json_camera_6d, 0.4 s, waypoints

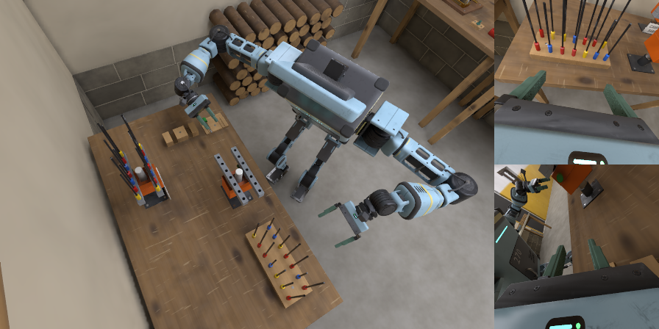R -163 -188 1239, 62 78 5, -77 59 25, 43. L 306 242 1008, -79 53 31, -39 -82 41, 110. Base. Camera 1876, 7 -46 -88
{"right": {"position": [-0.163, -0.188, 1.239], "rotation": [-0.165, 0.195, -0.967, -0.765, 0.593, 0.250], "gripper": 0.043}, "left": {"position": [0.306, 0.242, 1.008], "rotation": [-0.471, -0.202, -0.859, -0.392, -0.825, 0.408], "gripper": 0.110}, "base": [0.000, 0.000, 0.000]}

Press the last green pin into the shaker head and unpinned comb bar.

{"right": {"position": [-0.190, -0.219, 1.278], "rotation": [0.062, 0.051, -0.997, -0.855, 0.518, -0.027], "gripper": 0.043}, "left": {"position": [0.306, 0.242, 1.008], "rotation": [-0.471, -0.202, -0.859, -0.392, -0.824, 0.408], "gripper": 0.110}, "base": [0.000, 0.000, 0.000]}
